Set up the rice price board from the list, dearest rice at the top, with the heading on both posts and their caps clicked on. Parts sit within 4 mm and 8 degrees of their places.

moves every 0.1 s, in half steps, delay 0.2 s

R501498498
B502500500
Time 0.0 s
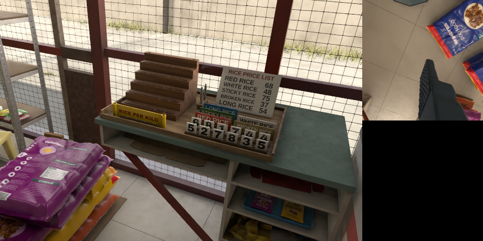C527 R386605256500600500404500526090e402464200

B508498499
B517497499
B526495499
B534494498
B542492497
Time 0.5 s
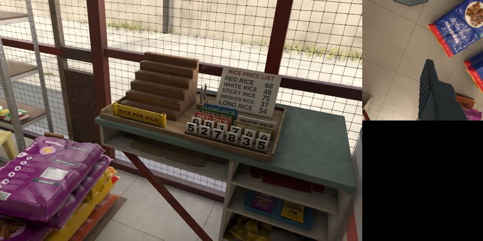C527 R389605262500600500404500527090e405464206

B549490497
B555489497
B560489496
B564488495
B567487495
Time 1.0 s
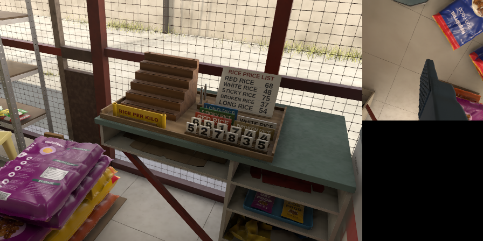C527 R403605286500600500404500528090e417464230

B570486496
B571486496
B572486495
B570487495
B568487496
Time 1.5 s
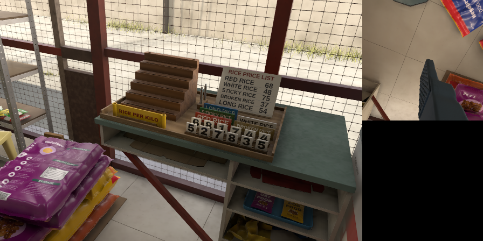C527 R422605319500600500404500529090e436464263

B565488496
B561488496
B556489496
B550490497
B543492497
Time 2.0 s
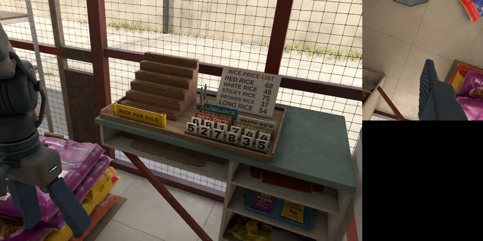C527 R440605349500600500405500531090e453464293

B535493498
B527495498
B519497499
B510498499
B505500500
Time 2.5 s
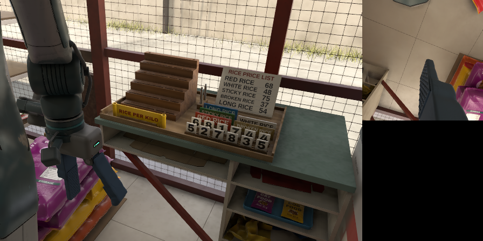C527 R449605365500600500405500531090e461464308

B505503500
B509506499
B515509498
B521512498
B527515498
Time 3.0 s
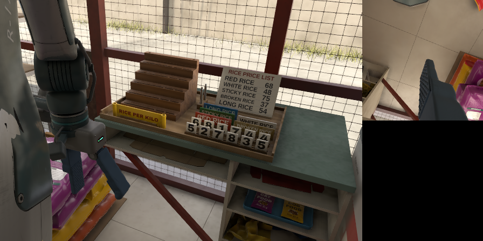C527 R449605369500600500405500532090e461464313

B532517498
B536520497
B541523497
B545526496
B549528496
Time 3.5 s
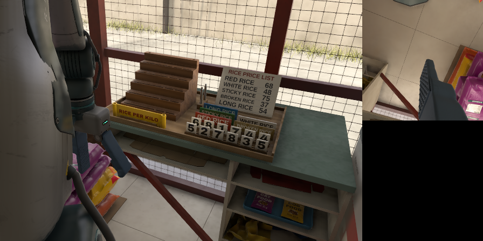C527 R447605389500600500405500533090e458464333

B553529495
B556531495
B559533495
B561534495
B564535495
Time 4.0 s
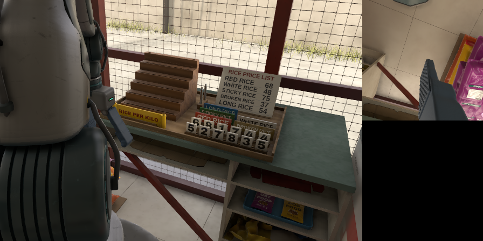C527 R443605421500600500406500534090e454464365

B565536495
B566537495
B566538494
B567538494
B567537494
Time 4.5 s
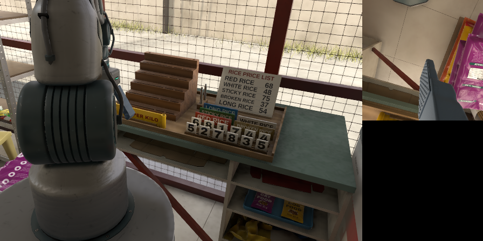C527 R439605460500600500407500536090e449464403

B566536495
B565536495
B563535495
B561534494
B558533495
